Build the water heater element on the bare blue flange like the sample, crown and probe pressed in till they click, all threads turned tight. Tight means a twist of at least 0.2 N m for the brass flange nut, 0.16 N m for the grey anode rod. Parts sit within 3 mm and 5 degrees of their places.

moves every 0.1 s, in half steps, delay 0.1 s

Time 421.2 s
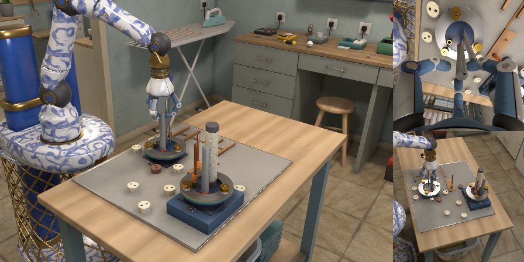C526 R468631539500600500568500427033t500477632i524512633m479512632e396540563

R508500465i494500499
R523500483i494499498
R529500512i498500499
R524500531
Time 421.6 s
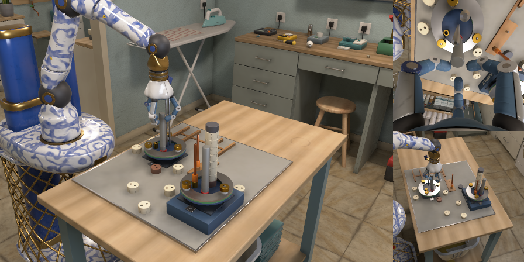C526 R471631533500600500568501427031t500477632i520512632m479512632e400541562

R509498542i501500500
R503500547
R482502519
R468498488
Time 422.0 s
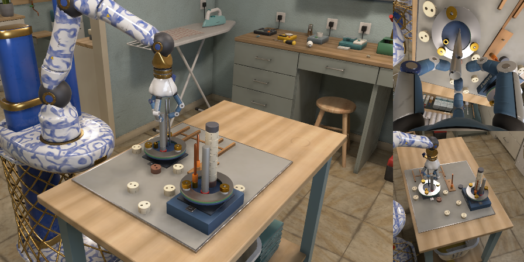C526 R471631541500600500569500427031t500476633i520512632m479512632e398540564

R476498469
R492500459
R508502465i494499499
R524500484
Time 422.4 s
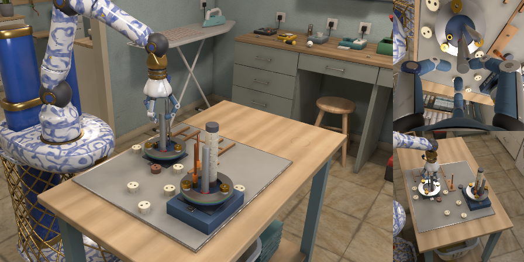C526 R468631534500600500568500427032t500477632i522513633m479512632e398540562

R529500512i499499500
R522500529
R509498542
R501500548
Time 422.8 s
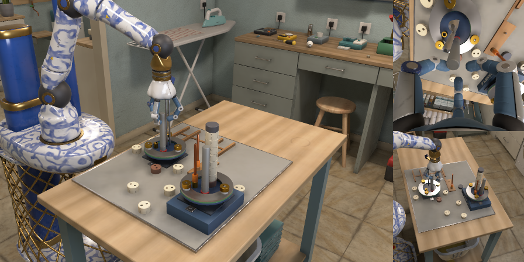C526 R471631534499600500568501427031t500476633i520512632m479512632e400541562

R483502520
R468498488
R476498469
R492500459
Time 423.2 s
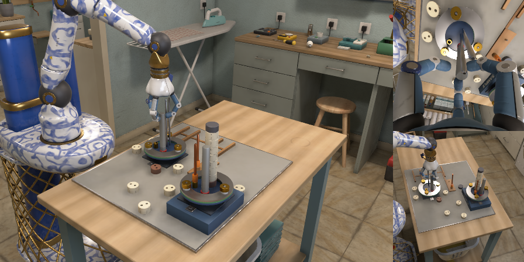C526 R468631539500600500568500427033t500477633i524512634m479512632e396540563

R508502462i494500498
R523500483i494499498e527508502
R529500512i498500499
R524500533
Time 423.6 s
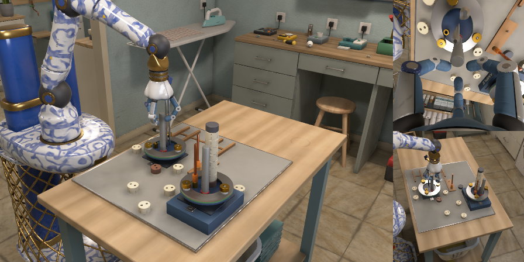C526 R471631533500600500568500427030t500477632i520512632m479512632e401541563

R509500542i501500500
R503500547
R482502519
R468498488
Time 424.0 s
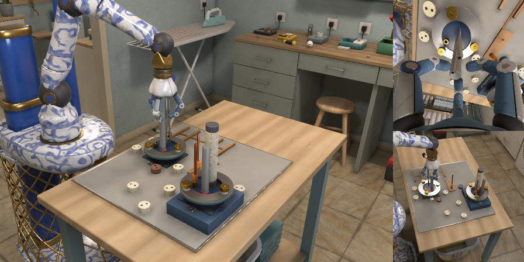C526 R471631541500600500569500427031t500476633i520512632m479512632e398540564

R476498469
R492500459
R508500465500502500500i494499499
R523500485
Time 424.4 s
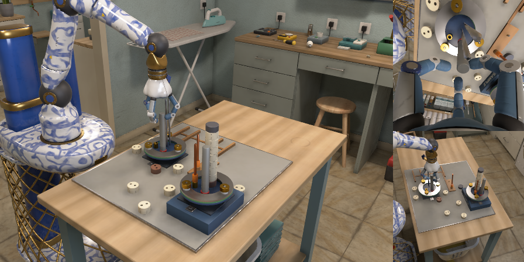C526 R467631535500600500568500427033t500477632i524513633m479512632e397540563

R529500512i499499500
R524500528
R507498535
R500498537
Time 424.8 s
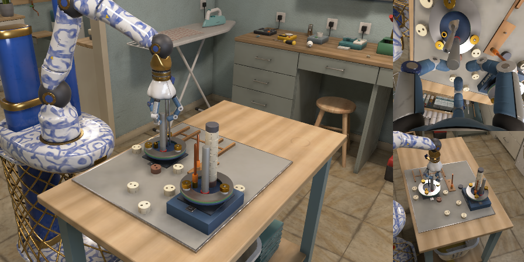C526 R471631534500600500568500427031t500476633i520512633m479512632e400541563

R495500519
hold
hold
hold
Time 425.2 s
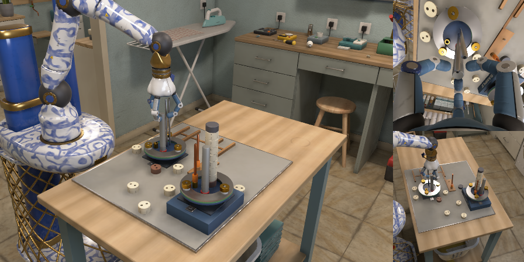C526 R471631539500600500568500427031t500477633i520511633m479512632e398540564

R486502498
R475504492
R480502478
R491502464
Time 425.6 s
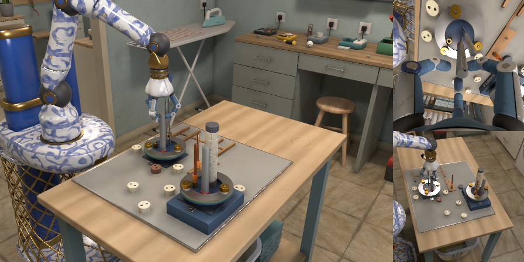C526 R468631538501600500568500427033t500477633i524513634m479512632e396539564

R507502467i494498498
R523500483i495498498
R531500510i498499499
R524500531
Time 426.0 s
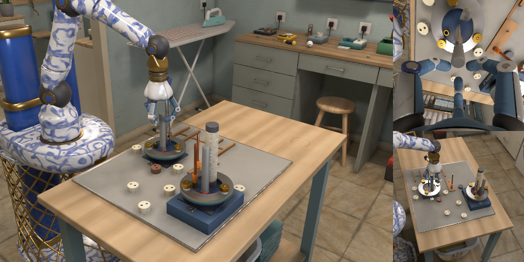C526 R470632533500600500568500426030t500477632i520512632m479512632e400541562

R508498541i501500500
R501500545
R482502519
R468498488
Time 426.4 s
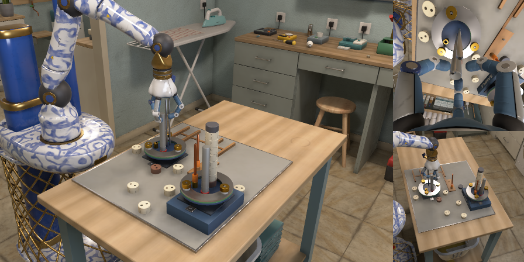C526 R471632541500600500568500427031t500476633i520511632m479512632e398540564

R476498469
R492500459
R508502465i493500498
R523500483i494499498
